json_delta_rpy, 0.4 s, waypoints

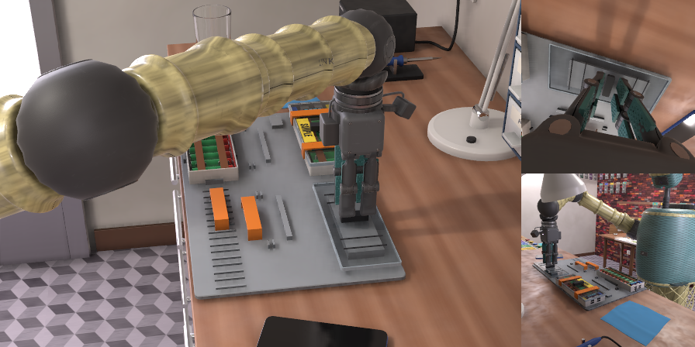R 800 -12 58, 1 0 -100, 6 -100 0, 23. Camera 619 -1033 713, 4 86 -51, 100 -6 -2

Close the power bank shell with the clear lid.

{"arm": {"position": {"x": -0.1, "y": -0.5, "z": -16.6}, "rotation": {"roll": 0.0, "pitch": 0.0, "yaw": 0.5}}}
